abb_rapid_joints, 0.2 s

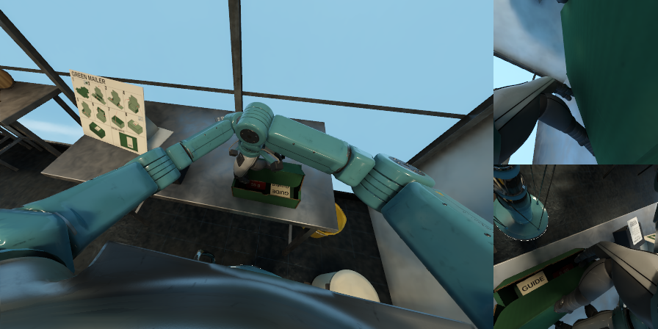R joints 68 1 -75 90 57 -97 -33, 407 32 155, 35 -48 -81, -25 78 -57, 87, tips 15 -5 124, 21 98 126, 4 97 126. L joints 55 11 -54 58 76 -59 -67, 550 12 63, 19 -8 -98, -1 100 -8, 96, tips 16 13 122, 21 -103 125, 4 -104 125. Torso joints 408. Base. Head 11 53. Camera 110 14 596, 59 11 -80, 19 -98 0
T_ROB_R: MoveAbsJ [67.7,1.3,-75.0,90.2,57.0,-96.8,-32.7], vmax, fine, tool0;
T_ROB_R: g_MoveTo 86.6;
T_ROB_R: Set_thumb [15.1,-4.5,124.2];
T_ROB_R: Set_index [20.8,97.7,125.7];
T_ROB_R: Set_middle [4.4,96.6,125.9];
T_ROB_L: MoveAbsJ [54.6,10.6,-53.5,57.7,75.9,-58.8,-67.2], vmax, fine, tool0;
T_ROB_L: g_MoveTo 96.0;
T_ROB_L: Set_thumb [15.6,12.8,121.5];
T_ROB_L: Set_index [21.3,-103.3,124.8];
T_ROB_L: Set_middle [4.2,-104.1,125.5];
Set_torso [408.3];
Set_base [0.0,0.0,0.0];
Set_head [10.9,53.1];

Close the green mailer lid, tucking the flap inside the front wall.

T_ROB_R: MoveAbsJ [65.2,6.8,-71.2,92.4,61.1,-90.1,-42.0], vmax, fine, tool0;
T_ROB_R: g_MoveTo 87.1;
T_ROB_R: Set_thumb [15.1,-4.1,124.1];
T_ROB_R: Set_middle [2.6,98.2,125.6];
T_ROB_L: MoveAbsJ [54.4,10.8,-53.5,58.2,75.8,-58.8,-66.9], vmax, fine, tool0;
T_ROB_L: Set_thumb [18.5,14.1,121.2];
T_ROB_L: Set_index [21.7,-104.3,124.7];
T_ROB_L: Set_middle [4.2,-104.3,125.5];
Set_base [0.2,0.2,0.0];
